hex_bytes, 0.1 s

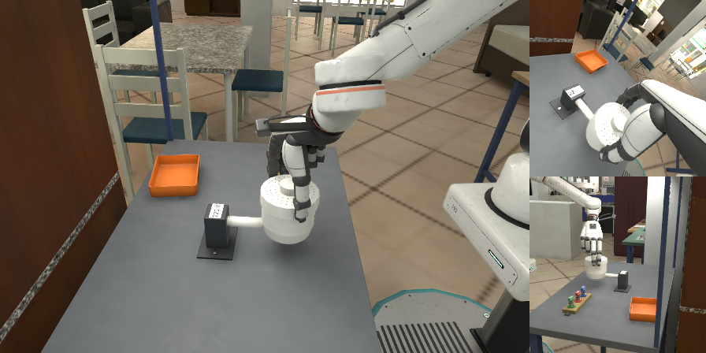R 59 413 579, 1 100 0, -28 0 96, 107, tips 22 3 177, 34 130 179, 9 131 178, -14 60 79, -31 60 72. Base. Camera 563, 1 55 84, 100 -3 0

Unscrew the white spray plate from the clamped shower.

8008008007FB7F65A7539800800800800800800800800800800800800800800800800800800
